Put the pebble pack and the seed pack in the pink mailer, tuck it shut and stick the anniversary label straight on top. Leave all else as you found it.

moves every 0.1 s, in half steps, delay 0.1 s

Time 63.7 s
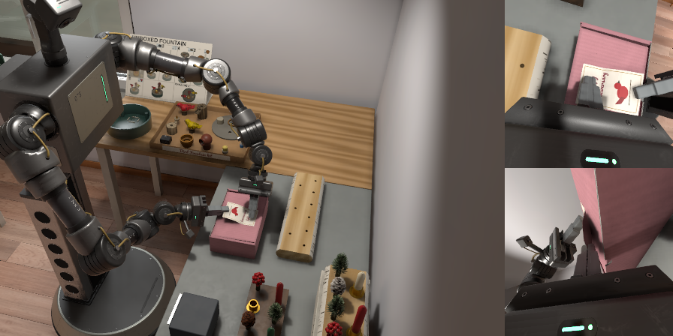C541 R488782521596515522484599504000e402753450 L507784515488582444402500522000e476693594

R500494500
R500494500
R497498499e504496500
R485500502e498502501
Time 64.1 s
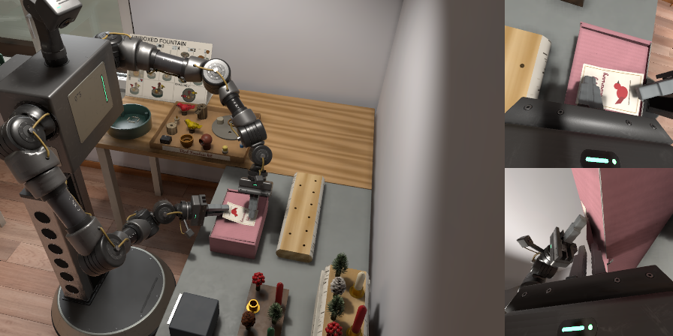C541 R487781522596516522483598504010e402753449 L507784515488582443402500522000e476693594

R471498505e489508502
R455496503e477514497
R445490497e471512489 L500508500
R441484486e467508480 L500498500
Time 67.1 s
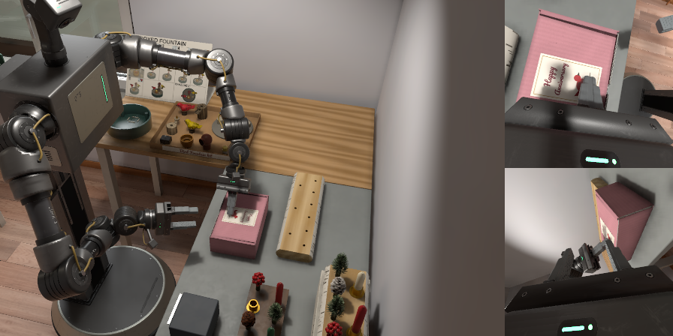C541 R463767499596515522483599504060e386746424 L488785519488581443402501522000e478690606

hold
L500502500
L500492500
L500480500
L502466503500500500540
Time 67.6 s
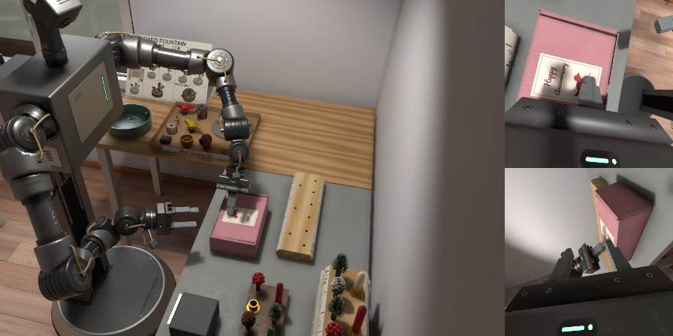C541 R463767498596515522483599504060e386746424 L488785519488582444402500522000e478690606

L503446521500500500540e506452522
L506428543500500500540
L507426568500500500540
L501436585500500500538
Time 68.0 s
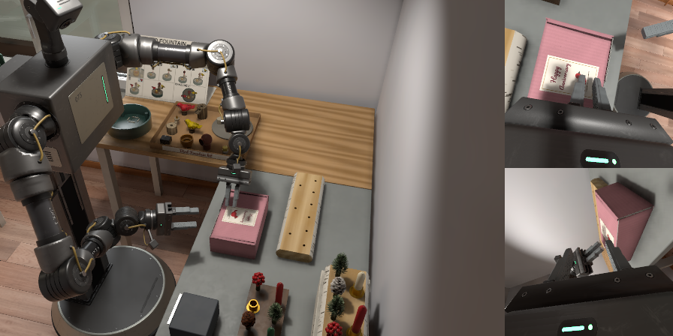C541 R463767498596515522483599504060e386746424 L489775523488582444402500522022e478681610

L495446595e488462595
L494452594e483470600
L494462577e482480582
L495470556e485484557
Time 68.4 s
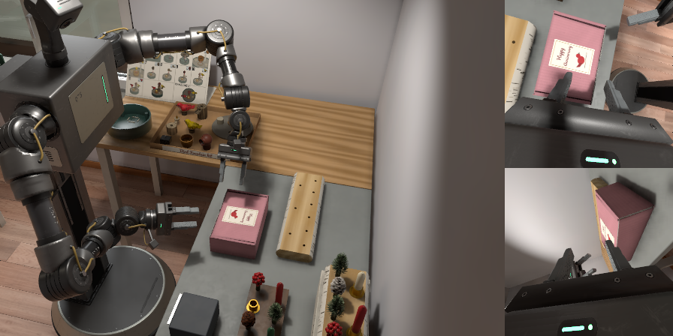C541 R464767499596515522483599504060e386746424 L489764540488582444402501521060e477673628

L496484530
hold
hold
hold
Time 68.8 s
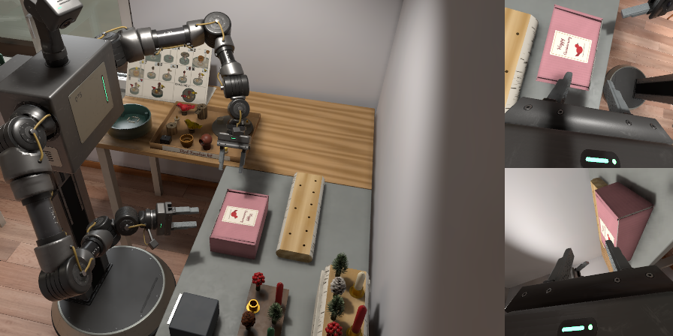C541 R463767498596515522483599504060e386746424 L488760547488582444402501522060e474670636

hold
hold
hold
hold
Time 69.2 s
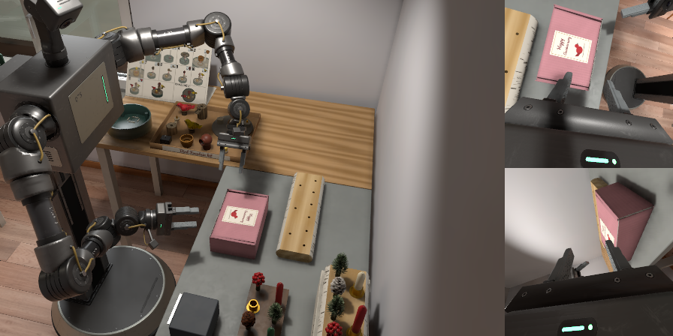C541 R463767499596515522483599504060e386746424 L488760547488582444402501522060e474670636

hold
hold
hold
hold
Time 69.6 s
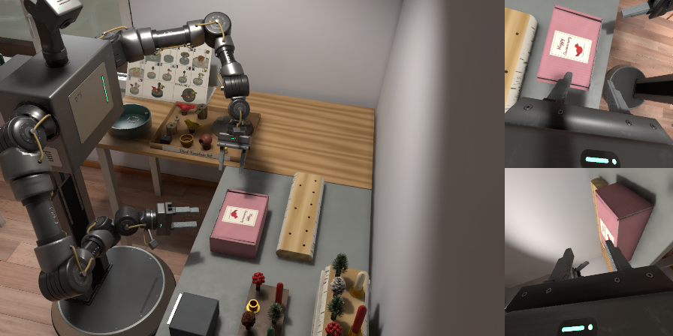C541 R463767498596515522483599504060e386746424 L488760547488582444402500522060e474670636

done
